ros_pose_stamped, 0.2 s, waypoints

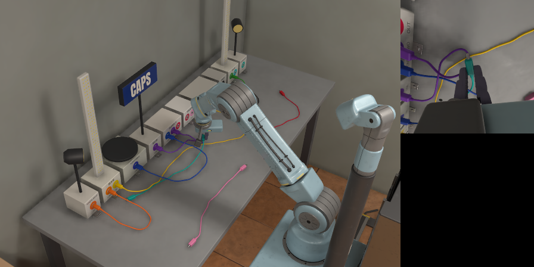R 615 -211 55, 15 -19 -97, -81 -59 -1, 11. Base. Camera -172 1022 1286, 42 -65 -64, -84 -55 1
pose: {position: {x: 0.6150, y: -0.2109, z: 0.0553}, orientation: {x: 0.885, y: -0.449, z: 0.111, w: 0.053}}
gripper: {position: 0.0115}
base: {forward: 0.0000, left: 0.0000, turn_left: 0.000}

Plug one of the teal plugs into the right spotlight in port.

pose: {position: {x: 0.6136, y: -0.2114, z: 0.0585}, orientation: {x: 0.918, y: -0.376, z: 0.115, w: 0.044}}
gripper: {position: 0.0000}
base: {forward: 0.0001, left: 0.0001, turn_left: 0.000}
